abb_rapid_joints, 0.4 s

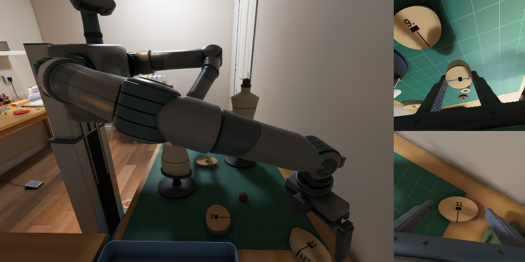R joints 89 37 -113 55 -73 53 -12, 818 -378 72, 26 13 -96, 45 -89 0, 128. L joints 97 7 -124 119 -93 90 14, 440 131 80, 6 54 -84, -99 11 0, 58. Torso joints 699. Base. Camera 563 -780 528, -13 91 -40, 99 13 -2
T_ROB_R: MoveAbsJ [88.7,36.6,-112.9,55.3,-73.4,53.2,-12.2], vmax, fine, tool0;
T_ROB_R: g_MoveTo 128.0;
T_ROB_L: MoveAbsJ [96.7,7.1,-124.1,118.6,-92.5,89.5,13.9], vmax, fine, tool0;
T_ROB_L: g_MoveTo 58.3;
Set_torso [699.3];
Set_base [0.0,0.0,0.0];

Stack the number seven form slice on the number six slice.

T_ROB_R: MoveAbsJ [88.8,36.6,-113.0,55.4,-73.6,53.3,-12.0], vmax, fine, tool0;
T_ROB_L: MoveAbsJ [105.0,5.0,-113.8,113.3,-71.3,94.4,21.9], vmax, fine, tool0;
T_ROB_L: g_MoveTo 48.3;
Set_torso [698.3];
